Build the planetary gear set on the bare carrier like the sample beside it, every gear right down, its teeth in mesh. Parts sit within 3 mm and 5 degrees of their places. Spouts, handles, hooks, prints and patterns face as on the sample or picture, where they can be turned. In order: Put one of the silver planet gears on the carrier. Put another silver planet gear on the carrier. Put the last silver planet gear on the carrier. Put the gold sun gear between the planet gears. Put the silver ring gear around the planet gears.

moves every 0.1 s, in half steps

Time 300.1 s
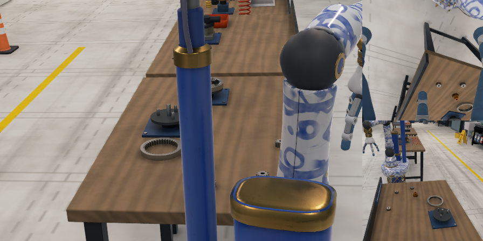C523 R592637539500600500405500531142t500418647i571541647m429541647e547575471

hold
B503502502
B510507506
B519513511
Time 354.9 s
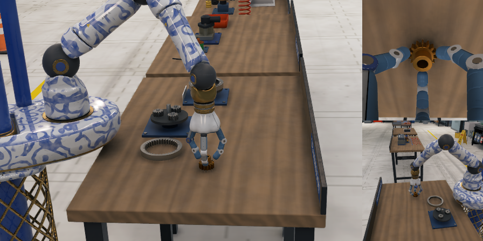C523 R507700646500600500579500439040t500472646i525515646m477513647e468583692

Rt500504500i497498500m505498500
Rt500504500i497498500m505498500
Rt500504501i497498501m505498500
R500498500t500504501i497498501m504497500
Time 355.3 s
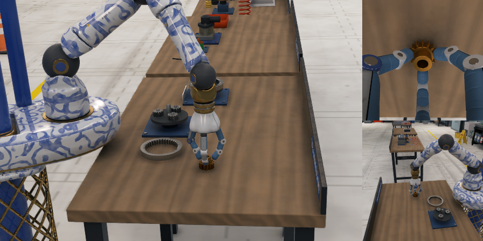C523 R507700646500600500579500439030t500477646i522513646m482511647e468583692

Rt500504500i496498500m504497500
Rt500506500i495497500m500499500
Rt500501500i495497500
Rt500502499i498499499m503498499
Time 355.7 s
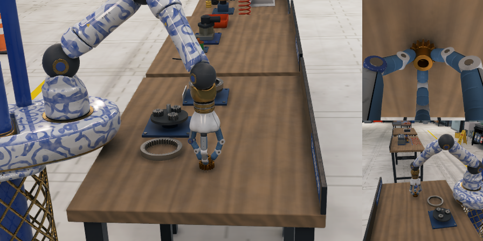C523 R507700646500600500579500439025t500480648i519511647m483510647e468582692

Rt500510495i488493494m515491493
Rt500517492i482489489m522488488
Ri481489489m521488488
R500494500m519489488
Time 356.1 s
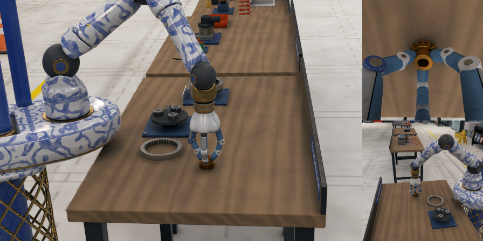C523 R507700646500600500579500439021t500481647i518510646m486509647e468583692

R500482504
R496468514
R485456536500506500500m518489489
R478450559500512500500t500517491i480488487m520488487
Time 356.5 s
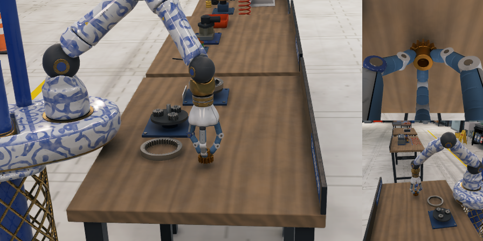C523 R506694650500600500578500438021t500481647i518510646m486508646e464578695

R471454578500516500500t500519490i477486485m523487485
R467460590500516500500t500521488i475485483m525486483
R465466593500518500500i475484483
R465470596500518500500t500521489e440470560
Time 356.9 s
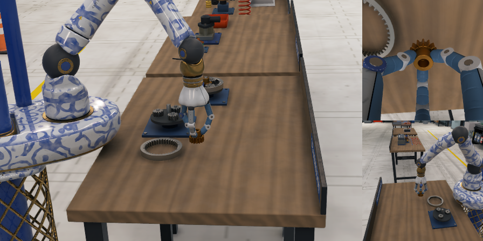C523 R500686667501600500570499429021t500482646i517511646m486508646e452569706

R464472598501518503500
R464472598501518503500
R464472595500518500500
R464470595500518500500
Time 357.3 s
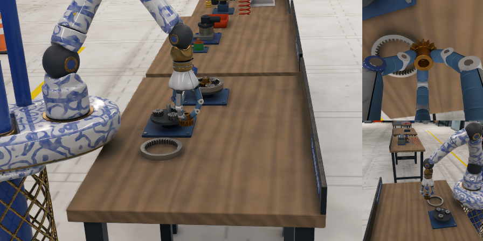C523 R492680688501600500560499420021t500482646i517511646m486508646e438563717

R466472594502518501500
R465472596502518501500
R464474595500518500500e434490528
R464476595500518500500
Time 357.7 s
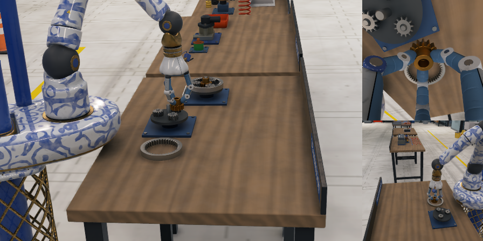C523 R485674708501600500549499413021t500482646i517511646m486508646e423560722

R467484592499518502500
R471494583501516503500
R480512553502512501500
R488520528503508499500
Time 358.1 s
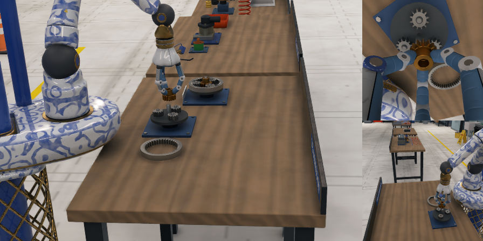C523 R479674724500600499539499408021t500482646i517511646m486508646e415560728

R497514510
hold
hold
hold
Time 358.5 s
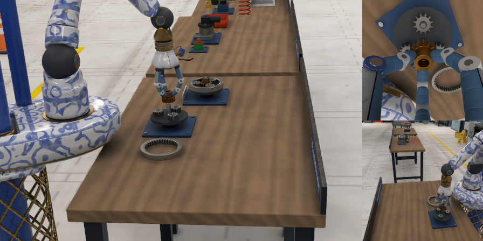C523 R479676726500600500538500407021t500482646i517511646m486508646e416561729

R498502499500502500500
R499506497
R498508496498504499500
R499510497i475483483m526486483
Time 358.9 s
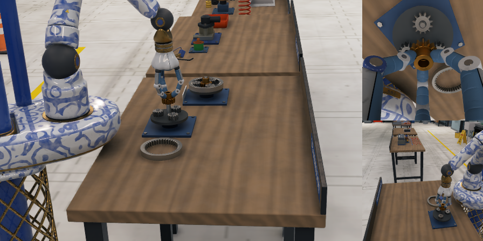C523 R478677725501600500536499407021t500482646i517511646m486508646e416561729

R500510500
R500510500
R500510500
R500508500
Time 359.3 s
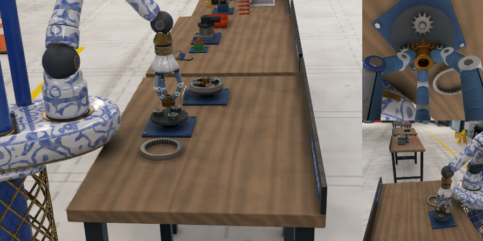C523 R478679725501600499536499407021t500482646i518510646m486508646e417563731

R500508500
R500510500
R500510500
R500510500
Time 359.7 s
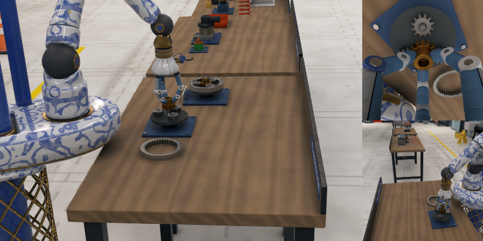C523 R478682725501600499536499407021t500482646i518510646m486508646e419563732

R500508500
R500510500
R500510500
R500510500
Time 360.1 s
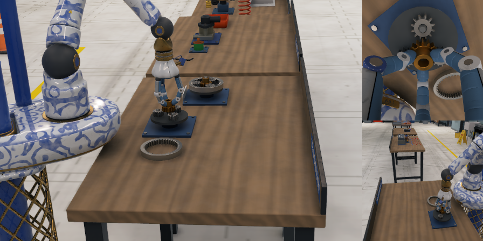C523 R478684725501600499536499407021t500482646i518510646m486508646e420564733

R500508500
R500510500
R500510500
R500510500
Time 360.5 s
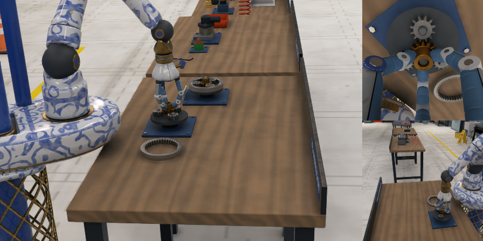C523 R478686725501600499536499407021t500482646i518510646m486508646e421565733

R500510500
R500510500
R500508500
R500508500
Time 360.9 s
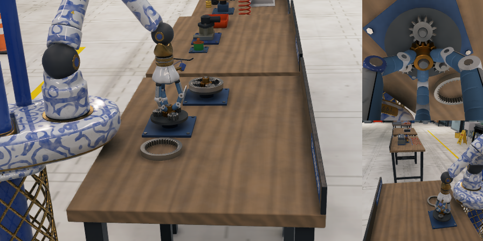C523 R478689725501600499536499407021t500482646i518510646m486508646e423566734

R500510500
R500510500
R500498500
Rm524486484
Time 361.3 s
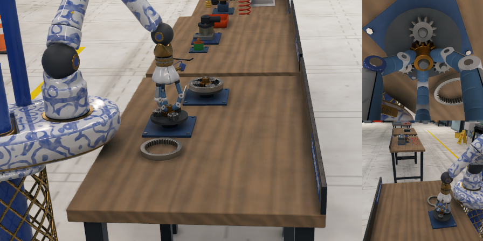C523 R478688725501600499536499407021t500482646i518510646m486508646e423566734

hold
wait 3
R500502500t501515494i479486487m520488488
Rt500493503i498497500m499500501
Rt500454504i537521505m459524505
